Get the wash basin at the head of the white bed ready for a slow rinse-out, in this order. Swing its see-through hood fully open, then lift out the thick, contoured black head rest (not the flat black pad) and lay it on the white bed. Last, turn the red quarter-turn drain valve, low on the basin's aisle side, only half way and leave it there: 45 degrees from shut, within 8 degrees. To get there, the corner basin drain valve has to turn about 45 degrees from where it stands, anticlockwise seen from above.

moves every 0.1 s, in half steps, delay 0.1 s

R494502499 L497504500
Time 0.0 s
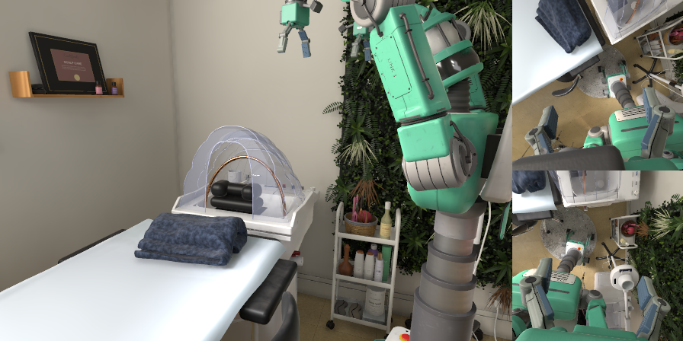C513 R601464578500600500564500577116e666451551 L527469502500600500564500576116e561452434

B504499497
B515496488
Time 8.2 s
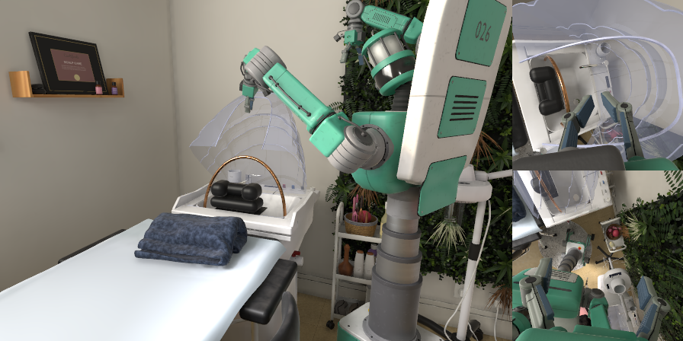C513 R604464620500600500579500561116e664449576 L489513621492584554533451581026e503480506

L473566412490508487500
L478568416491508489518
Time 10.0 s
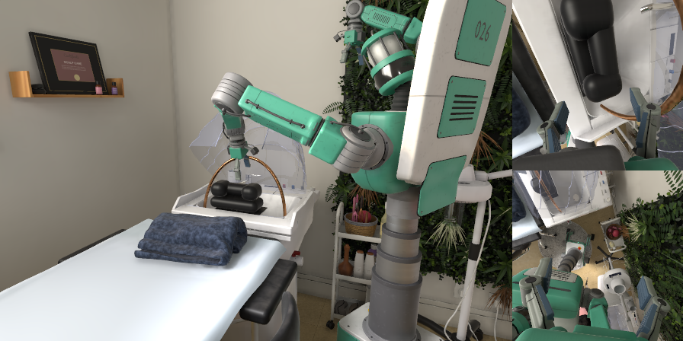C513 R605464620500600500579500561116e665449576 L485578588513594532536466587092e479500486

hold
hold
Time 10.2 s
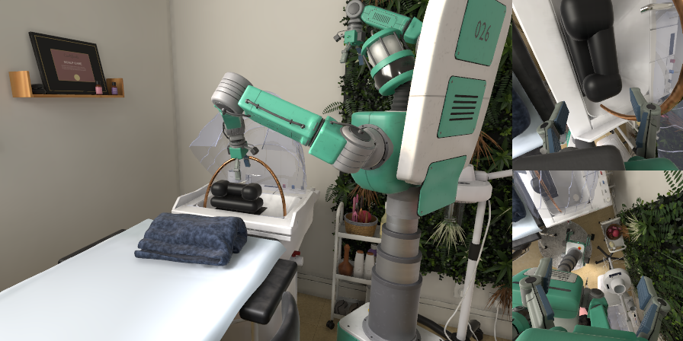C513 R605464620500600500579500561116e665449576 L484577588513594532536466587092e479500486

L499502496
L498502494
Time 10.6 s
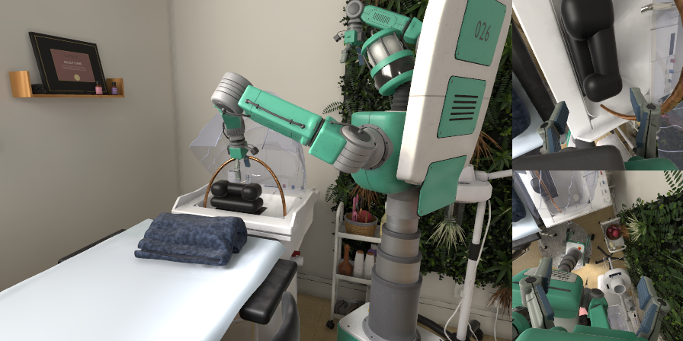C513 R605464620500600500579500561116e665449576 L484578587513594532536465587092e479500486

hold
L493516513497500502500
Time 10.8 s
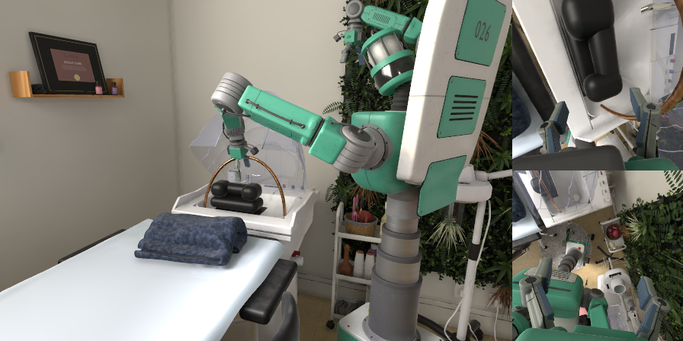C513 R605464620500600500579500561116e665449576 L484578587513594532536465587092e479500486

L484532532492500503500
L477548553486500505500
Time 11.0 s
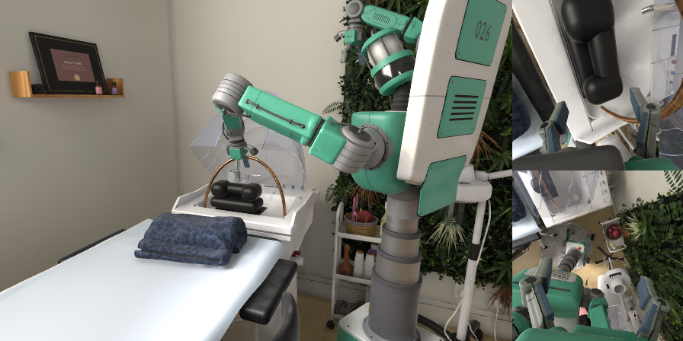C513 R605464620500600500579500561116e665449576 L483579590512594530536467587092e479501488

L473556566485498507500
L476562567485498507500
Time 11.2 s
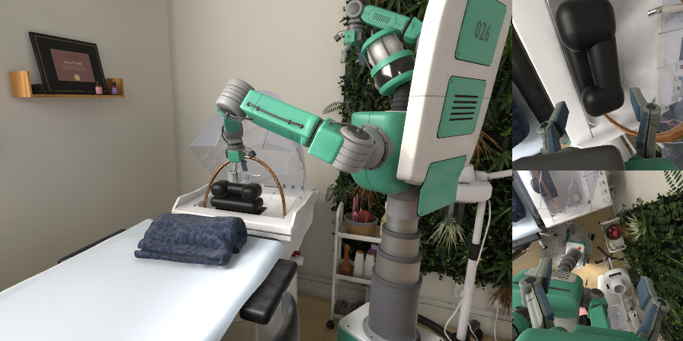C513 R605464620500600500579500561116e665449576 L480585596511596525536473589092e481504496

L480564556488498507497
L486564538492500506500e544566590
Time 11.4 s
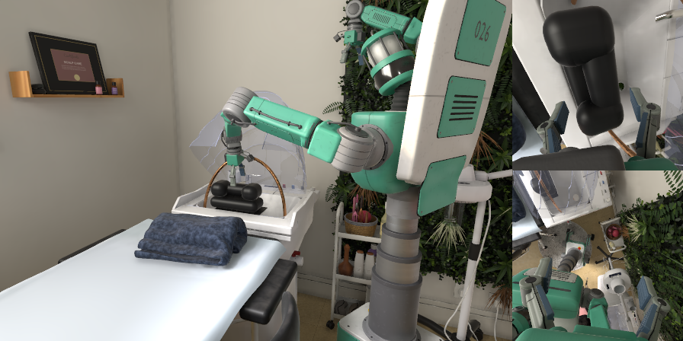C513 R605464620500600500579500561116e665449576 L478591603509598519536479591092e485509508

L494562522497500502494
L500562510
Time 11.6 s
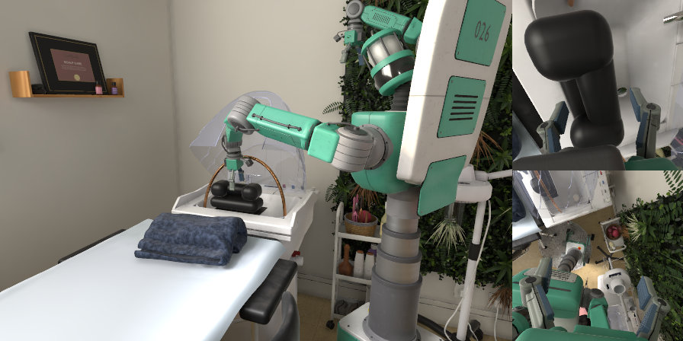C513 R605464621500600500579500561116e665449576 L477598608507598516537482591092e488516515

L502554506
L501534502
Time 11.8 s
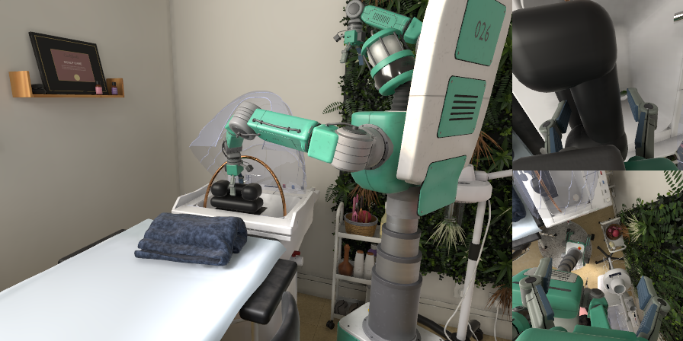C513 R605464620500600500579500561116e665449576 L477605609507598516536482591086e489521518

L500512497
hold
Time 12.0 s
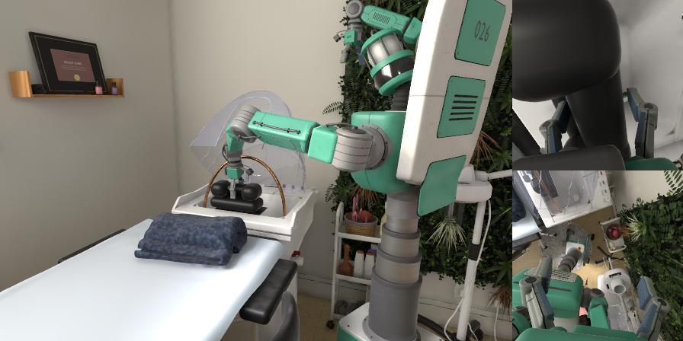C513 R605464620500600500579500561116e665449576 L477607609507598517536482591086e489523520

L499502496500500500460
L499502496500500500460
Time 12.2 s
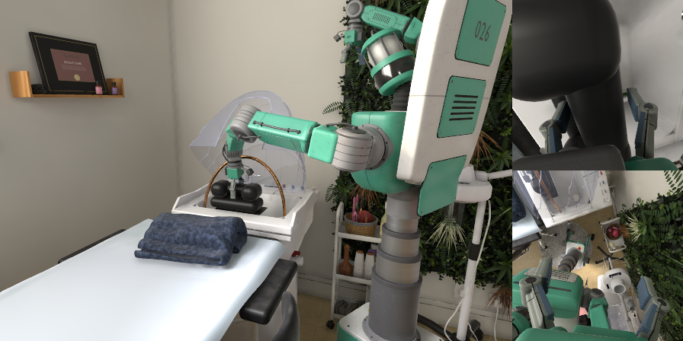C513 R605464620500600500579500561116e665449576 L477607609507598517536482591086e489523520

L499502496500500500460
hold
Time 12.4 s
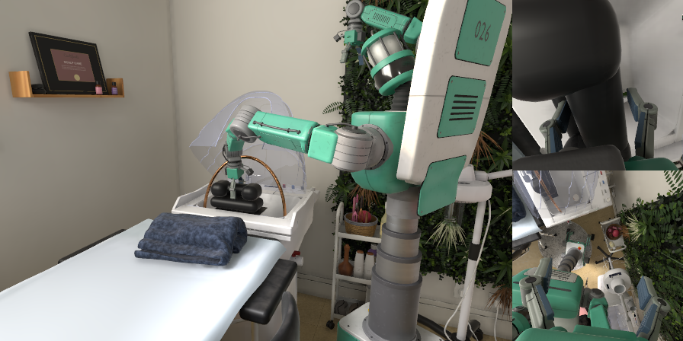C513 R605464620500600500579500561116e665449576 L477607609507598516536482592080e489523520

L499502496501500502470
hold
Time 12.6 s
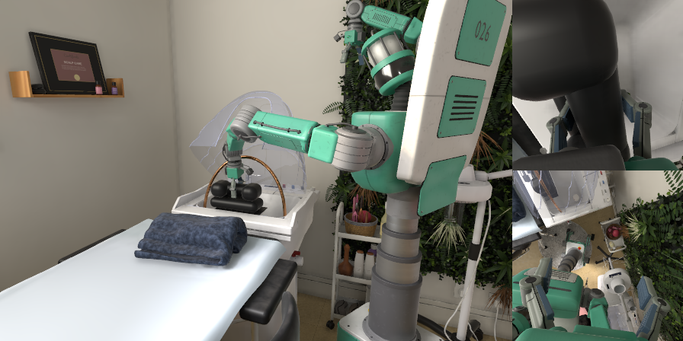C513 R605464620500600500579500561116e665449576 L477607609507599515536483592065e490523520

L499500496
L497480490
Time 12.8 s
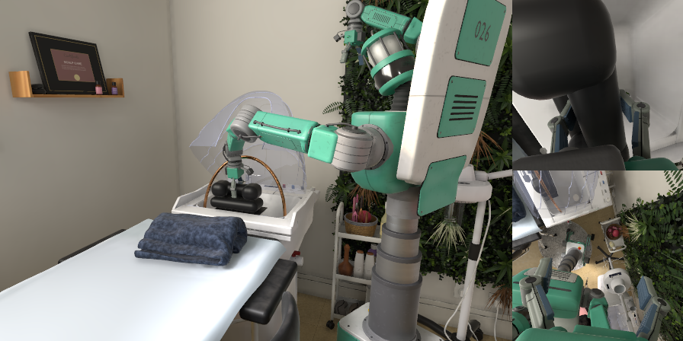C513 R605464620500600500579500561116e665449576 L477607609506599515537484592061e490523520

L491456479
L484438459
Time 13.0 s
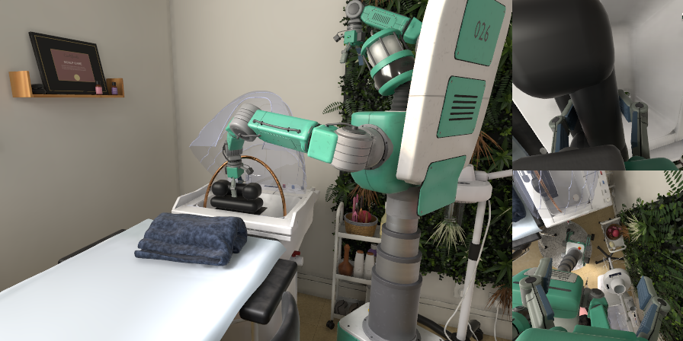C513 R604464621500600500579500561116e665449576 L477605608506599516537483592056e489522519

L478434441502500499500e487456467
L476444443
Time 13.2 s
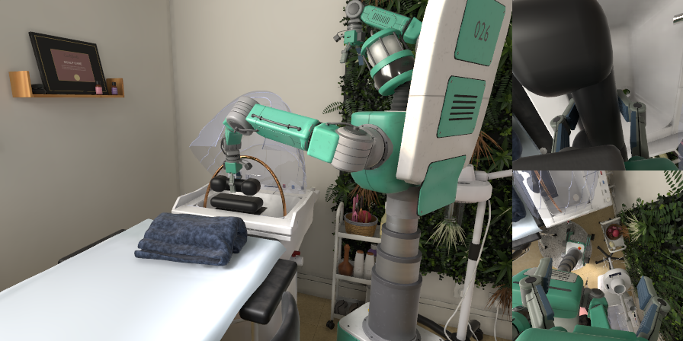C513 R605464620500600500579500561116e665449576 L475598604506598517536482591053e487517515

L480460455
L491480474
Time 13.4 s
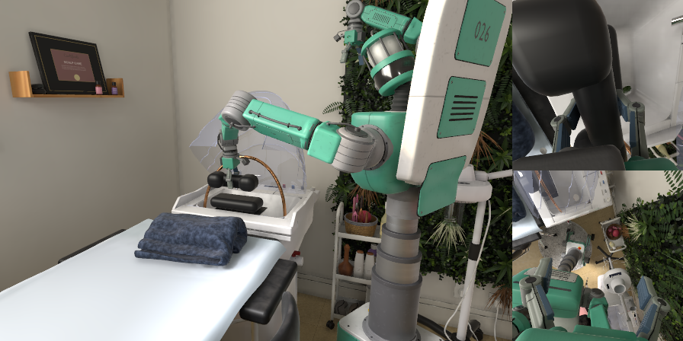C513 R605464620500600500579500561116e665450576 L473592598507598517536481591051e484512508

hold
hold
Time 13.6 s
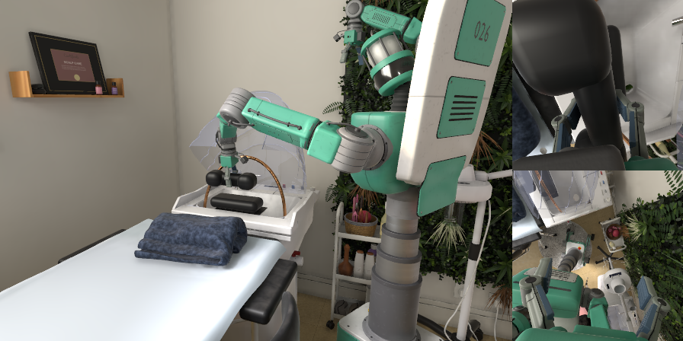C513 R604464620500600500579500561116e665450576 L472591596507598517536482591050e483510505

hold
hold
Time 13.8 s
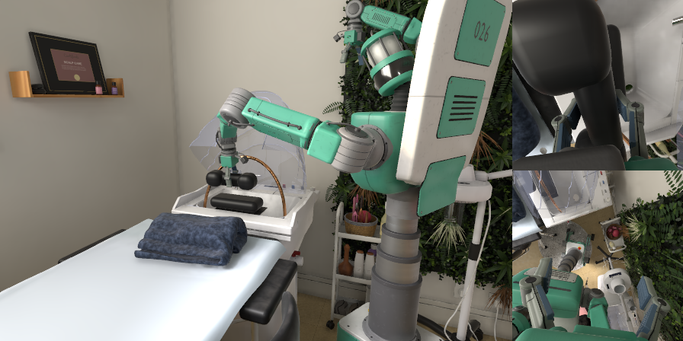C513 R605464620500600500579500561116e665450576 L472591597507598517536482591049e483510505

L499498496
R497512492500504500494 L494498482
